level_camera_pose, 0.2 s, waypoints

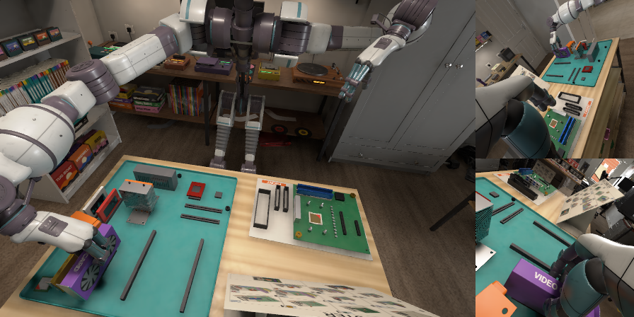R -346 592 261, 0 100 0, 99 0 -15, 31, tips 21 32 153, 34 84 154, 9 85 154. L 422 309 716, 0 100 0, 75 0 66, 119, tips 21 12 152, 34 -127 155, 9 -129 155. Base. Camera 694, 4 67 74, 100 -7 0
R414648315500600500599500485031t500500500i500500500m500500500 L606577429500600500575500566119t500500500i500500500m500500500 B500500500

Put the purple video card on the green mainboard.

R413648315500600500599500485024t500503500i500495500m500496500 L606577429499600500575501566119t501500500i500498500m500499500
